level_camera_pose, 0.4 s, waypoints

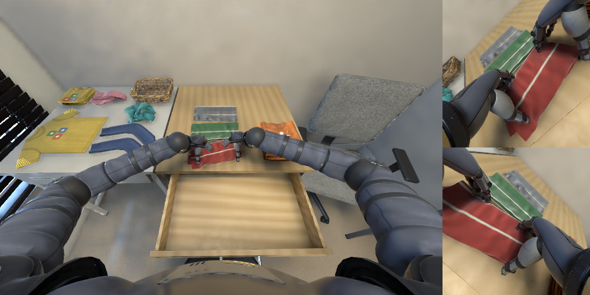R 63 590 446, -9 100 -2, -25 0 97, 96, tips 16 -11 123, 21 100 126, 4 114 121, -13 99 122, -27 96 106. L -92 589 424, 8 100 -2, -22 0 -97, 96, tips 15 4 125, 21 -111 121, 5 -109 123, -12 -92 123, -28 -95 107. Base. Head 0 52. Camera 1406, 0 79 61, 100 0 0
R516647361491600498475500597096t500500500i500500500m500500500r500500500l500500500 L477647356508600498478500403096t500500500i500500500m500500500r500500500l500500500 B500500500 E500500

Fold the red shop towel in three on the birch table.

R516648360491600498475500597096t499500500i500503499m499494503r500506499l499506497 L477647355508600498478500403093i500512505m499504503r500493499l500497498 E499500
